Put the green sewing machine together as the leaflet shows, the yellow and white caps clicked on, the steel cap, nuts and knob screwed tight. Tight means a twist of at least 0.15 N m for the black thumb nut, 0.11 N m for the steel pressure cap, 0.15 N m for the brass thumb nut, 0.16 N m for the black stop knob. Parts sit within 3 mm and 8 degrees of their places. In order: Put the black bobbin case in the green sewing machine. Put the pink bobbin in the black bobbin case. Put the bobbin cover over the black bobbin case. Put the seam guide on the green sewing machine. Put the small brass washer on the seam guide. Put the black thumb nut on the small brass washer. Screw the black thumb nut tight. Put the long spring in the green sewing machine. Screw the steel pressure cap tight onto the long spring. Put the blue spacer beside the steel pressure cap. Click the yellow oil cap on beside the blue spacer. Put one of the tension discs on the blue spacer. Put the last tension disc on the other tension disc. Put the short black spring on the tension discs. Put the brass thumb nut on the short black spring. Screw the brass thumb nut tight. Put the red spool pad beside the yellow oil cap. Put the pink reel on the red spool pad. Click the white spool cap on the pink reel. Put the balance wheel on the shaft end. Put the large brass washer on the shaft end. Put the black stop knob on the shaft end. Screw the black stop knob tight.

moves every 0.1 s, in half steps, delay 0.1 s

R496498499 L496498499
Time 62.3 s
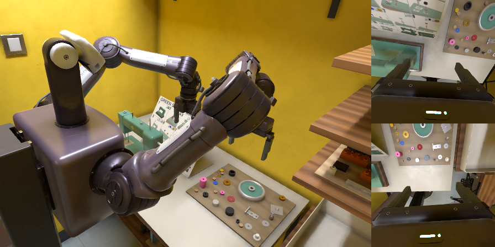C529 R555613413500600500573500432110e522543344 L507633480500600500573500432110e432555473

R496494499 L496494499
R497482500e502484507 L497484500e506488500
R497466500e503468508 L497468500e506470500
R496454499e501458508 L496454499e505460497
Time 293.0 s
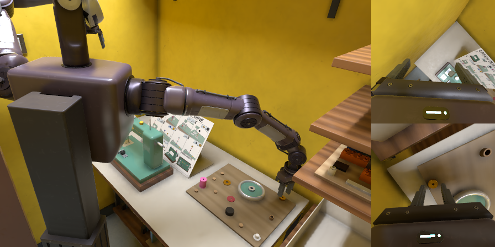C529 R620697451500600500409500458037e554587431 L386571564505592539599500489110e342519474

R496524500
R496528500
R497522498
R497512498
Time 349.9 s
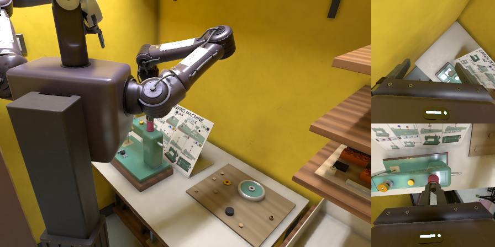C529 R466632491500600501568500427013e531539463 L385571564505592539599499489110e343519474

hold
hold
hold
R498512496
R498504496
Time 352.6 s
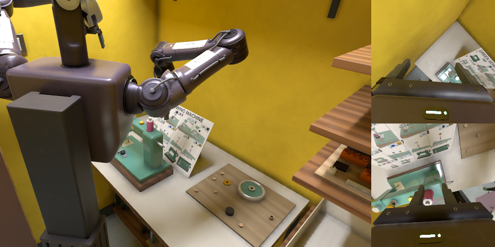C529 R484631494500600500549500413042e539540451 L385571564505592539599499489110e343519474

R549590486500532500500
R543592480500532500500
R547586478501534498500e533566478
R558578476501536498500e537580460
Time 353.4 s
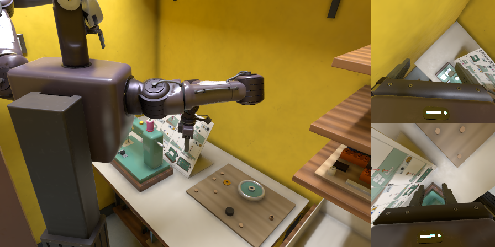C529 R512666485500600499497499400042e554569434 L386571564505592539599500489110e343519474

R590532467501536498500
R591530468501536498500
R594526465500536500500
R595522466500536500500
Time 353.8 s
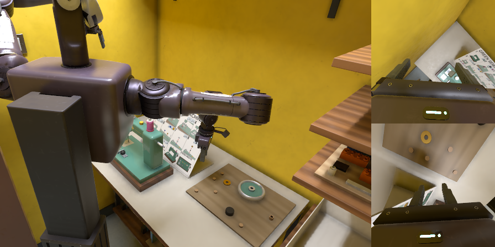C529 R532673478500600500469500405042e556577416 L385571564505592539599500489110e343519474

R595522466501536498500
R595522466501536498500
R595520466500536500500
R595520466500536500500
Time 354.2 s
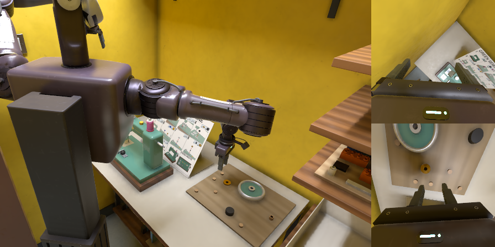C529 R554678471500600500444500417042e554580404 L386571564505592539599500489110e343519474

R594522468501536498500
R595524466501536498500
R590528467500534500500
R579538470498530499500e510486537
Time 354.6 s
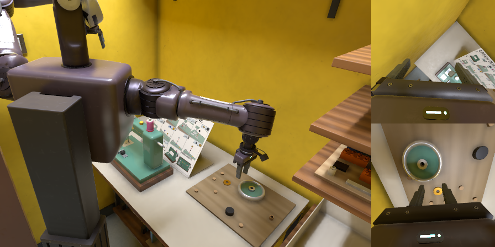C529 R576684464499600500423500436042e554579402 L386571564505592539599500489110e343519474

R556540479499522497500
R528536489501510498500
R508522498501504498500
R499508497
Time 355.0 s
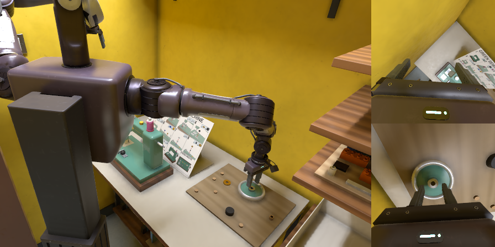C529 R587693460500600500416500447042e555578409 L386571564505592538599500489110e343519474

hold
hold
hold
hold
hold
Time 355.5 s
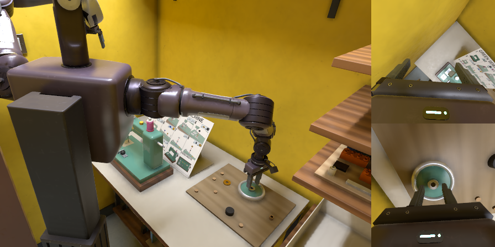C529 R587693460500600500415500447042e555578410 L385571564505592539599500489110e343519474

hold
R496496500
hold
hold
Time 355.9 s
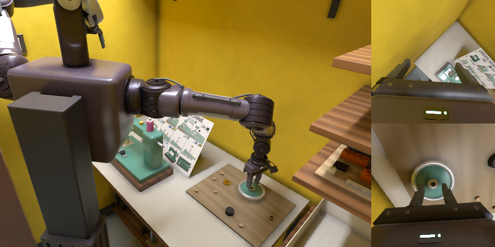C529 R586693460500600500415500447042e555578410 L386571564505592539599500489110e343519474

hold
R499512497
R499526497
R498528499
R497522501
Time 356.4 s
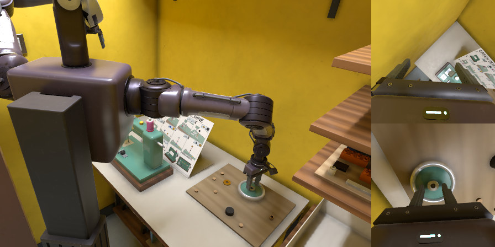C529 R587696460500600500415500447042e556578412 L386571564505592539599500489110e343519474

R498512496
hold
hold
R498498499
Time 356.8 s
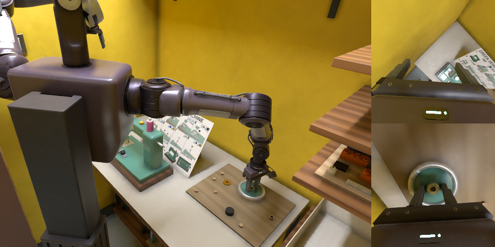C529 R587700460500600500415500447042e556578414 L386571564505592539599500489110e343519474

hold
R498498499500500500460
R497498498500500500460
R497498498500500500460
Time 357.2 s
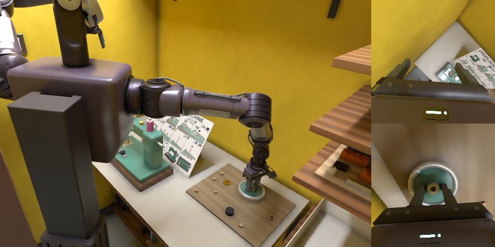C529 R587700460500600500415500447042e556578415 L386571564505592539599500489110e343519474

hold
R499496497500500500468
hold
hold
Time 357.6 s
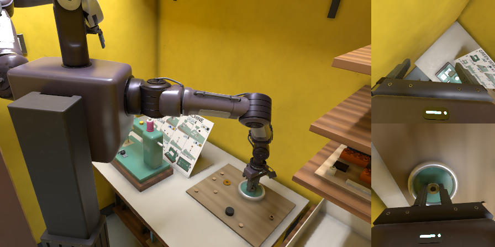C529 R587700460500600500415500447028e556578415 L386571564505592539599500489110e343519474

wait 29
Re502496508
R500494500e501500503
R497482501e500498493
R494464501e498492480
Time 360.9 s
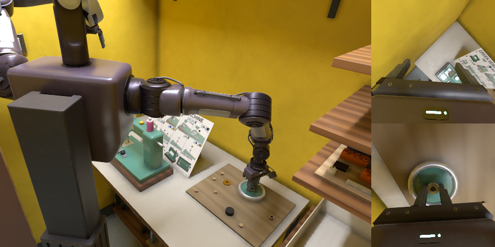C529 R587700460500600500415500447028e556578415 L386571564505592539599500489110e342519474

R493436500504500500500e500434504 Le504500505
R487416499505498503500e484334599
R468400501512496508500e476308601
R445378527523488512500e470292599
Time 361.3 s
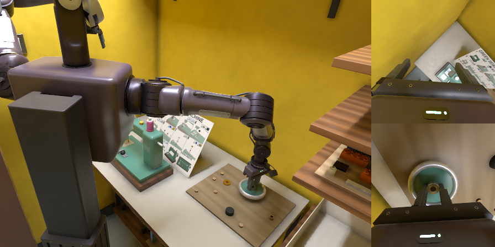C529 R587697457499600501413499450028e555576410 L386571564505592539599500489110e342519474

R405378556533476519500e469298601
R365388578540468526500e469318604
R327408589547462535500
R301432582550460541500
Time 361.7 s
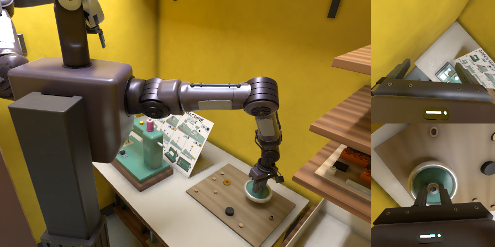C529 R589689451500599512410505457028e554561407 L386570564504592539599500489110e342519474

R300454560550466544500
R345472524542480539500
R411484498533492526500e505514496
R433492493529496521500
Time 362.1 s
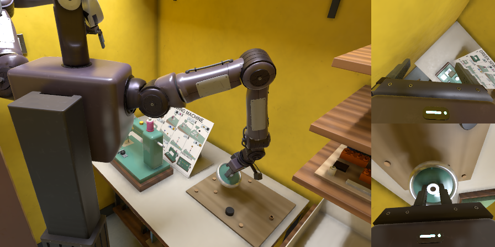C529 R556680462472588539419500441028e551547415 L385571565505592538599499489110e342519474

R431492494529496521500
R427488499529496521500
R425488499528496523500
R423488501528494523500
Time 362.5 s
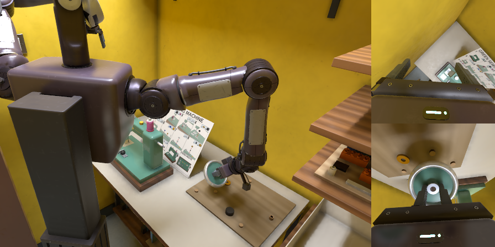C529 R539678461455569557421500439028e553556413 L386571564504592539599500489110e343519474

R426488498529494521500
R429488495528496523500
R429488495527496524500
R428486497528496523500
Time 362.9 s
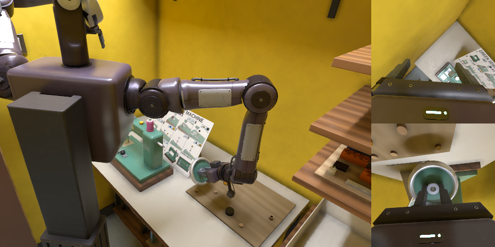C529 R525677461444549567423500436028e555565412 L385571564505592538599499489110e343519474

R427486496528496523500
R427486496527496524500
R427484496527496524500
R427486499527496524500
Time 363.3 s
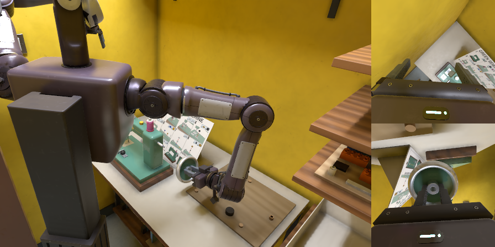C529 R510675461435524573425500434028e555581411 L386571564505592539599500489110e343519474

R425488514523496520500
R427490529516496515500
R445492531509498508500
R466494523505500503500
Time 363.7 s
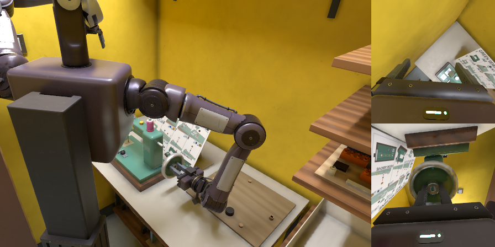C529 R494673464431502573427500431028e553596411 L386571564505592539599500489110e343519474

R481494514
R488496507
R494496501
hold
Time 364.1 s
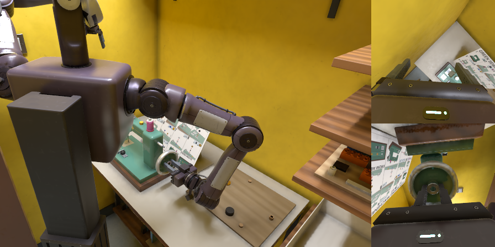C529 R489672468431500573427500431028e552598412 L386571564505592539599500489110e343519474

hold
hold
R498488499
R499476497502500501500
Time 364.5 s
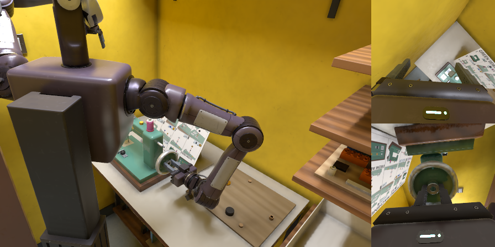C529 R489672468431500573427500431028e552597412 L386571564505592539599500489110e343519474

R499458497
R497444498503500502500
R497436498
R497438498
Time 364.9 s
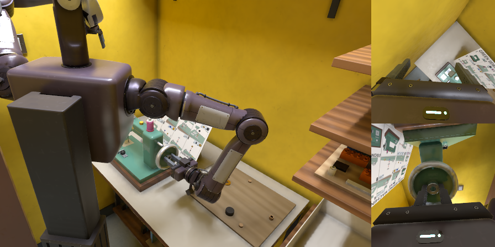C529 R489663468431499573427500431028e554590412 L386571564505592539599500489110e343519474

R494454501503500502500
R493472503
R496486502
R497494501
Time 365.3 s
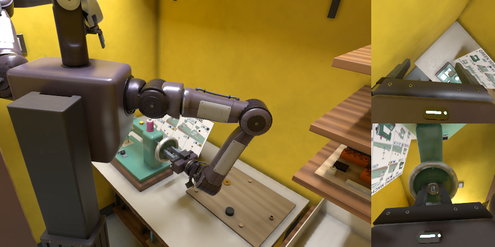C529 R488655469431498573427501431028e555582412 L386571564505592539599500489110e343519474

R494496501
R492496502
R491496504
R491496506
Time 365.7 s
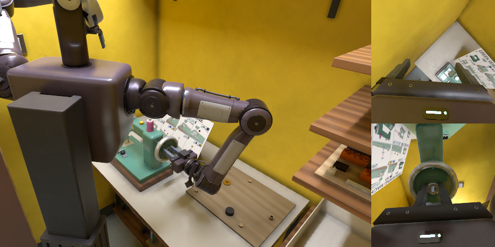C529 R487655469431498573427501431028e555582412 L386571564505592539599500489110e343519474

R486496510
R480496516
R474496522
R472496525
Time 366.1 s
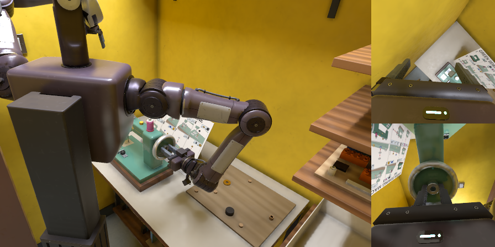C529 R485655473431498573427501431028e555583412 L386571564505592539599500489110e343519474

R473496523
R478496519
R486496510
hold
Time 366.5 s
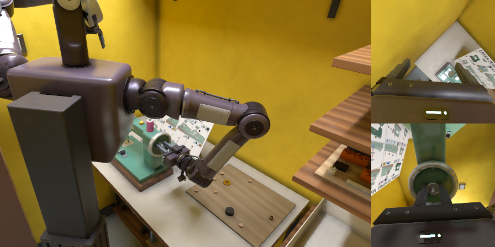C529 R480655478431498573427500431028e555586413 L386571564505592539599500489110e343519474

R496496500
hold
R496498500500500500520
hold
hold
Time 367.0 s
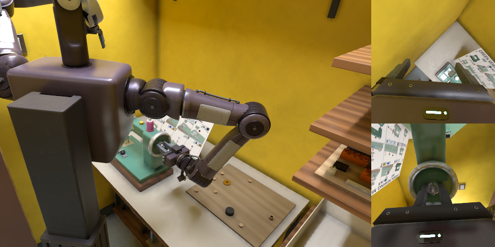C529 R480655478431499573427500431028e555585413 L386571564505592539599500489110e343519474

hold
hold
hold
R497500498
R506500487
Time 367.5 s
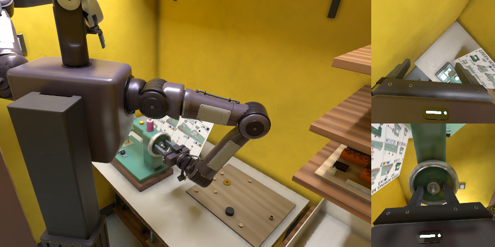C529 R480655478431498573427501431048e555585413 L386571564505592539599500489110e343519474

R518500476
R536502459
R548506450497500498500
R555514462489500491500
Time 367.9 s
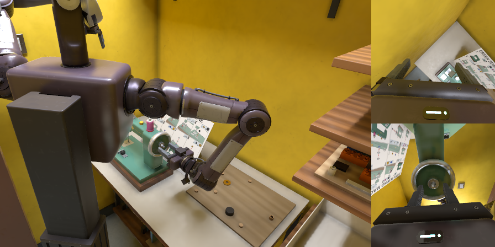C529 R486655472431499573427500431048e555583412 L385571564505592538599499489110e343519474

R560522481482500484500
R557528496476500478500
R553530506474500474500
R554530508472500473500
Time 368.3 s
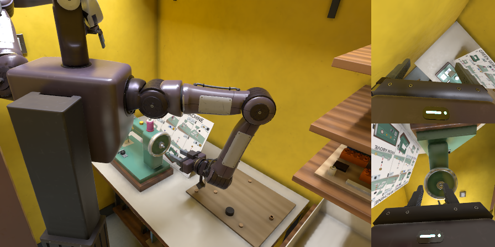C529 R499660468432519571427500431048e556573412 L386571564505592539599500489110e343519474

R555530507472500473500
R556530505472500473500
R556530505472500473500e490452494
R554528504472500473500
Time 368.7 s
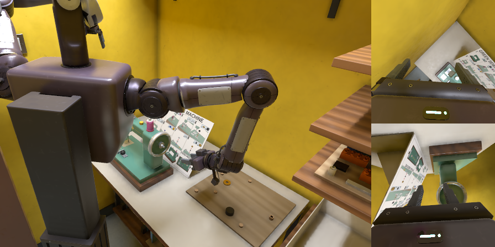C529 R513668470440550563428500431048e554557411 L386571564505592539599500489110e343519474

R554528504472500473500
R557528503472500473500
R557528503472500473500
R558528502472500473500
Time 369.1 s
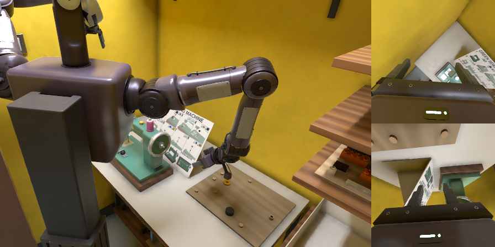C529 R524674472451570552428500431048e552552412 L386571564505592539599500489110e343519474

R558528502472500473500
R560526503472500473500
R558524502471500474500
R558524502471500474500
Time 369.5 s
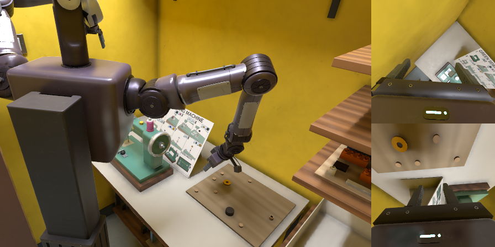C529 R538681473467588535428500431048e552550414 L386571564505592539599500489110e343519474

R558526502472500473500
R559524500472500473500
R558524499472500473500
R555534499474500474500
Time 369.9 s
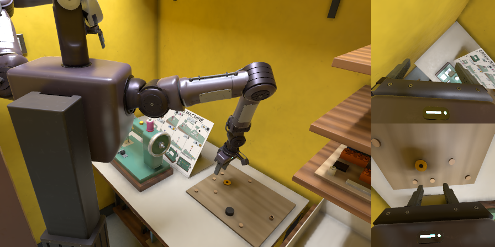C529 R553687474488598513428500431048e555560417 L386571564505592539599500489110e343519474

R550544499477500476500
R531542496484500485500
R510534495
R499518494497500498500
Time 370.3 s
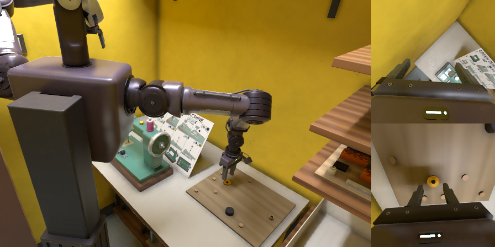C529 R561696474499600501428500431048e556576416 L386571564505592539599500489110e342519474

hold
hold
R498498499
hold
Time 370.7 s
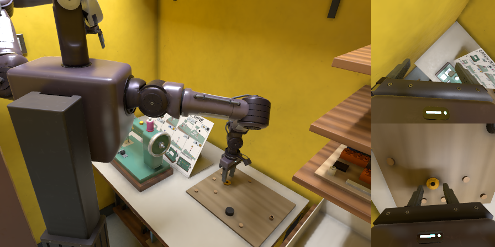C529 R561697474500600500428500431048e556581416 L385571564505592539599499489110e342519474

R498500499
R498510499
R498522499
R498528496
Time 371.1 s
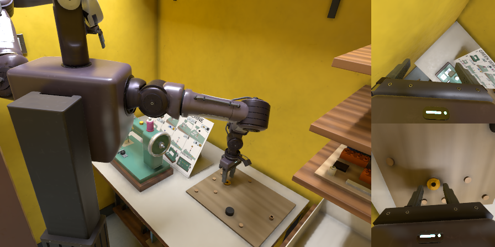C529 R561699474500600500428500431048e555583415 L386571564505592539599500489110e342519474

R498524496
R498512499501500498500
hold
R498498496
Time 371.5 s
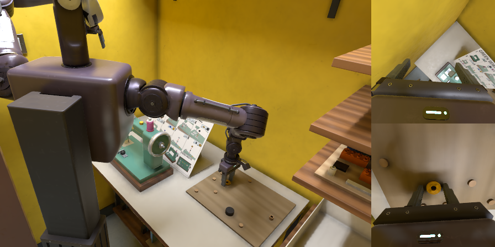C529 R561704474500600500428500431048e555588415 L386571564505592539599500489110e342519474

R498498496
hold
hold
R498498499500500500460
R498498499500500500460
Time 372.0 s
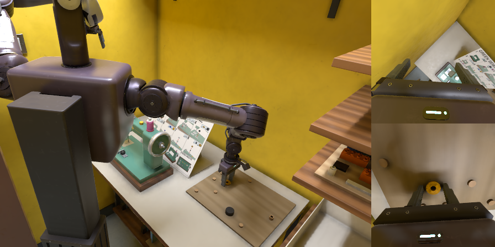C529 R561704474500600500428500431048e555588415 L386571564505592539599500489110e342519474

R499496497500500500460
hold
hold
R497498498500500500462
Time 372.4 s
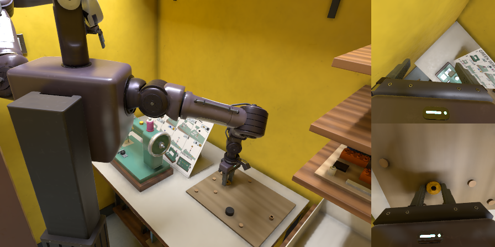C529 R561704474500600500428500431034e555588415 L386571564505592539599500489110e342519474

hold
hold
R497490498
R497476498
R497452498504500500500
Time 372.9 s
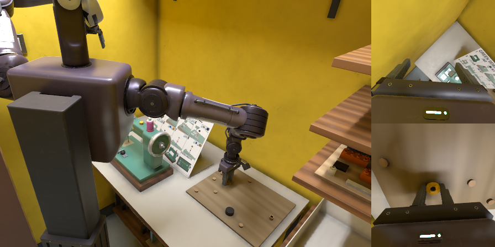C529 R561703474500600500428500431033e555588415 L386571564505592539599500489110e342519474

R490428496507500504500
R473428494511500512500
R453448491520500520500
R443466489525500523500
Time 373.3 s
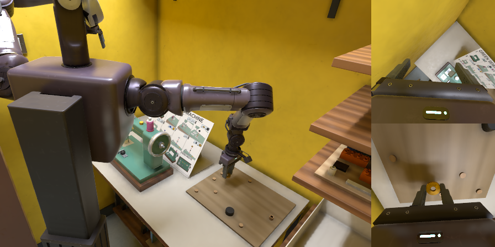C529 R557689474494600507428500431033e555561418 L386571564505592539599500489110e342519474

R442474491528500527500
R442478491528500527500
R442478491528500527500
R442476491529500526500
